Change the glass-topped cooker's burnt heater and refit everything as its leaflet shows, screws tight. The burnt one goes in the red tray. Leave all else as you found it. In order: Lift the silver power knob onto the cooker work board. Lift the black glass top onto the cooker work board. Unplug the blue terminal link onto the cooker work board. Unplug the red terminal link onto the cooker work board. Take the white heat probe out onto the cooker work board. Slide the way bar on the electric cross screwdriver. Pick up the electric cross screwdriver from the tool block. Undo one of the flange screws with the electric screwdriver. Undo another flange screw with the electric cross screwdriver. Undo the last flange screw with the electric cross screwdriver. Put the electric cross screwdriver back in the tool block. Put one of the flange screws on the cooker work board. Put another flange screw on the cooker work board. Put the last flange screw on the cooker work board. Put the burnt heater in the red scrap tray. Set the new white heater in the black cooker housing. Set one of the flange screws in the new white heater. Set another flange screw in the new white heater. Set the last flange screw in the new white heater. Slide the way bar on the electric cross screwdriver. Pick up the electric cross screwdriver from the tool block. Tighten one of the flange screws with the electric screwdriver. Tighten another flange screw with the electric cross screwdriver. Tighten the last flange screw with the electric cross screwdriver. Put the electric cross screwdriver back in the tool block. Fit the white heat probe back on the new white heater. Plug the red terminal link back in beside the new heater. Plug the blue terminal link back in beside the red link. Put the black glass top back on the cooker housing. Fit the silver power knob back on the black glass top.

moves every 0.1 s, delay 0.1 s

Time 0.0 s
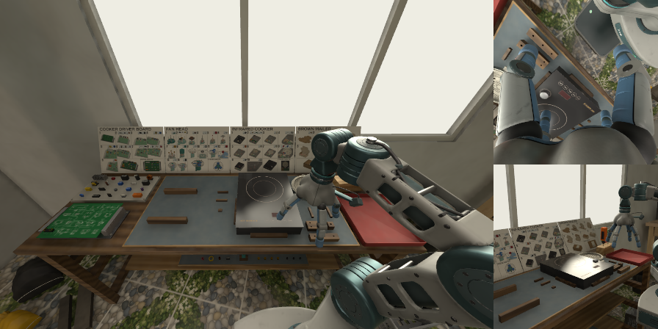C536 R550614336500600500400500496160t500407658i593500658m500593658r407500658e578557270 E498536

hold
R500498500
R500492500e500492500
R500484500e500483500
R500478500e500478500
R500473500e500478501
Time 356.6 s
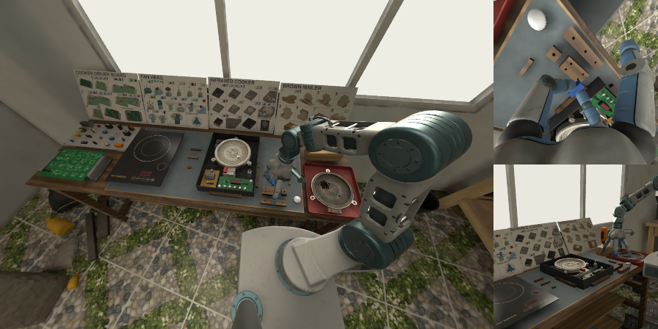C555 R528661341486599496402487513007t500487656i601500654m500514656r400500655e568553296 E503555

R450501523500500500500i497500501r502500501
R450501524
R451501524
R452501524
R451502524
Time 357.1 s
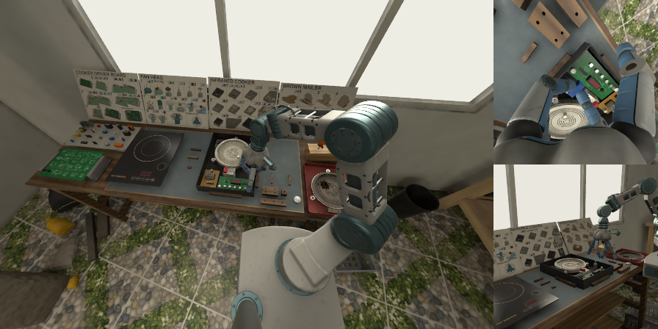C555 R503660353487599495402488513007t500487656i597500655m500514656r402500656e553559311 E503555

R456506521
R466514516
R479520511
R490522505
R497517501
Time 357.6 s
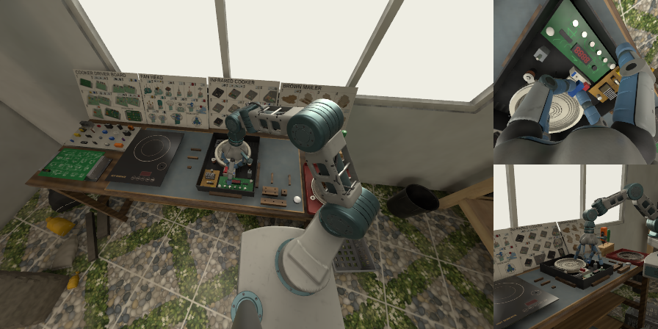C555 R483666363487599495402488513007t500487656i597500656m500514656r403500656e538567323 E503555

R501509500
hold
hold
hold
R500501499500500498500
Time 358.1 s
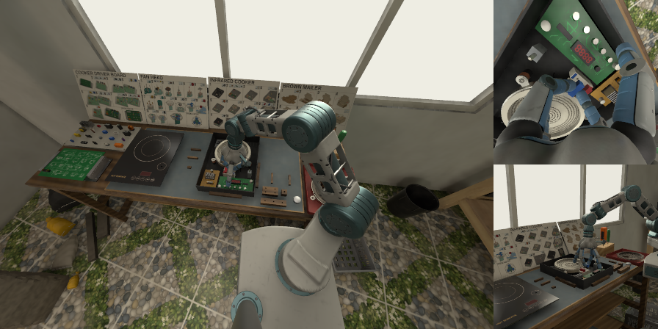C555 R482670363486599495402487513007t500487656i597500656m500514656r403500656e536569325 E503555

R499504499500499496500e494506501
R499507500
R500508500
hold
R500502500
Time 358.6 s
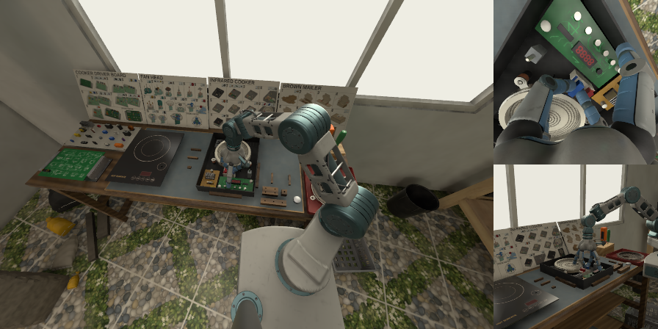C555 R482673363490599495401491513007t500487656i597500656m500514656r403500656e534571325 E503555

R500500500
hold
hold
Rt500505497m500492496
Rt500501500m500501500
Rt500498500m500502500
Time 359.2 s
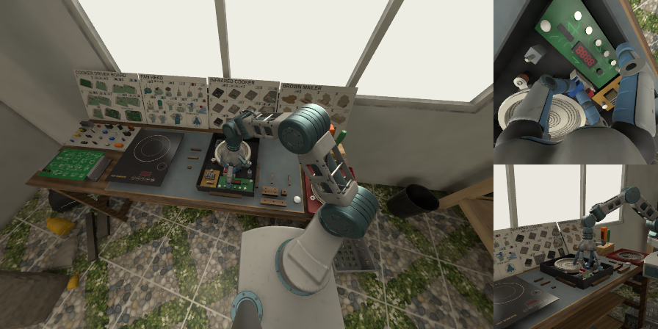C555 R482673363490599495401491513008t500487656i597500656m500514656r403500656e534572325 E503555

Rt500496500m500504500
hold
Rt500497500i502500499r498500499
Rt500497500i512500494r486500492
R500500500499500499500t500497501i520500489m500501501r483500490
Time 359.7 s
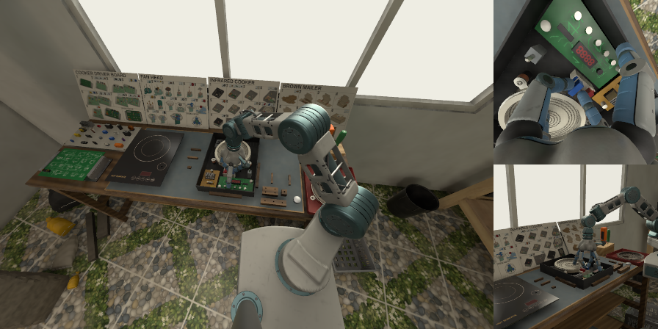C555 R482673363490599495401491513016t500483657i597500655m500518656r403500656e534572325 E503555

R500498500i517500490m500502501r483500489
R500495500500500500500i514500490r486500490
R500493500500500499500i509500492r490500492
R499492500500500497500i507500494r493500494
R498492500500500495500
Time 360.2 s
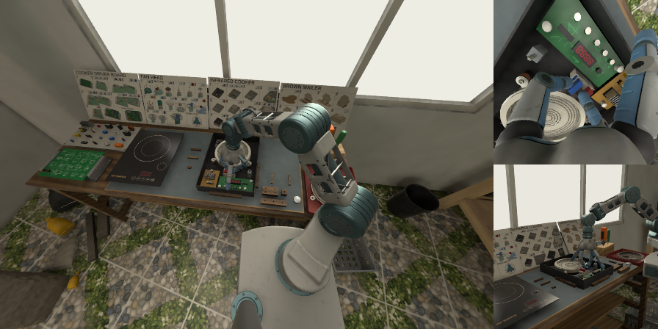C555 R482671363491599494401492513021t500480658i619500642m500520657r380500642e534571325 E503555

R498492500500500494500i503500498r498500498
R498494500499500495500
Rr499500499
hold
hold
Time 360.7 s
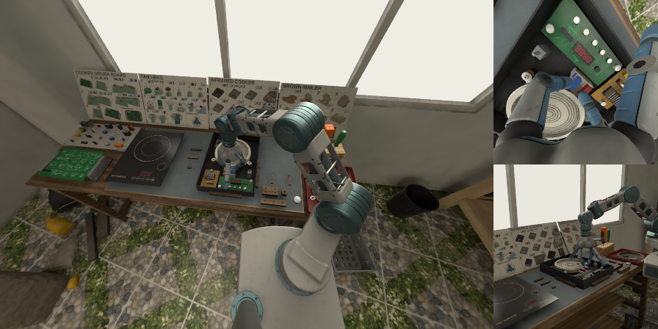C555 R481668363499600494401500513021t500480658i624500638m500520657r377500639e531571325 E503555

R500500500
Rt500505500m500495500
hold
Rt500505500m500495500
Rt500505500m500495500
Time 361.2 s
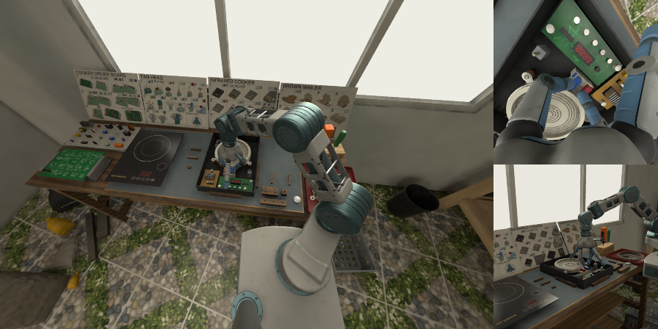C555 R481668363499600494401500513013t500484658i624500638m500516657r376500638e531571326 E503555

Rt500501499m500499499
Rt500507497i498500501m500489495r501500501
Rt500502500i500500499m500497500r500500499
Rt500506498i498500502m500491496r501500501
Rt500511493i496500503m500484490r505500504
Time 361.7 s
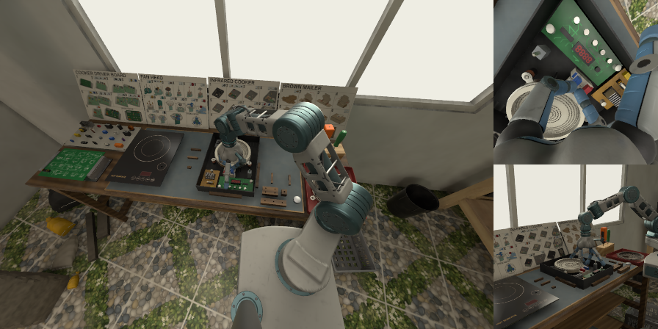C555 R481668363499600494401500513000t500490656i623500639m500509656r377500639e531571326 E503555

Rt500499500i501500500m500502501r499500499
Rt500497502m500505503
R500505500t500497502
R500510500
R500512500m500501501
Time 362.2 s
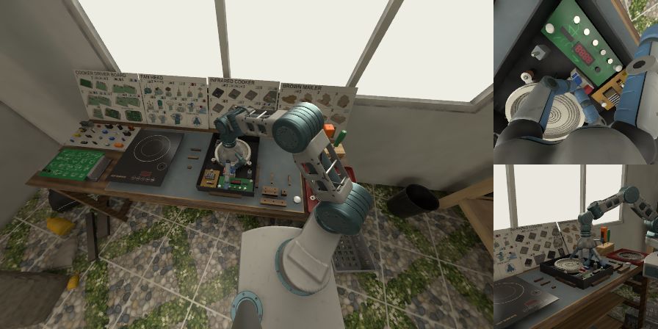C555 R481670363499600494401500513002t500489657i624500638m500511657r376500638e531571326 E503555

R500511500
R500511500
R501513500t500500501
R501513500t500499501m500499500
Rt500502499i499500501m500495497r502500502
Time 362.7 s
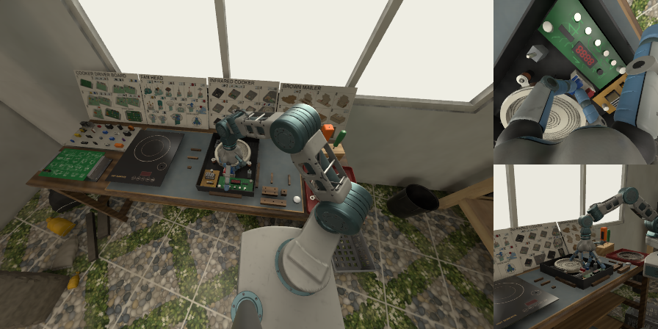C555 R481673364498600494401499513002t500489656i624500638m500511657r376500638e529573327 E503555

Rt500503498i496500503m500493496r505500504
Rt500503499i495500505r506500505
Ri495500505r506500505
Ri494500505
R500511500i498500502r503500503
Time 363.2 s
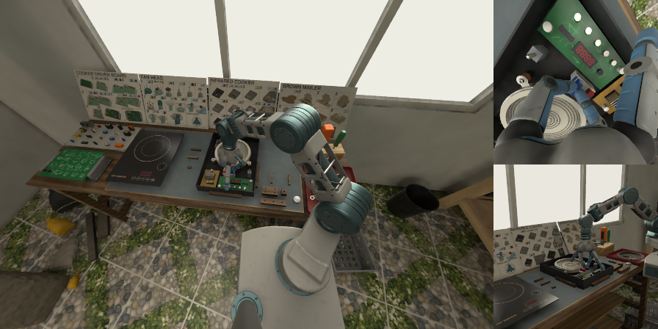C555 R481673364498600494401499513002t500490656i619500643m500511656r382500643e529573327 E503555

R500507500t500501500i501500499m500496499r501500500
R500499500t500500499m500499500r498500498
R500489500t500498500m500502500r498500498
R500478500t500496500i501500499m500504500
R501474500t500492501i502500498m500508500r497500498
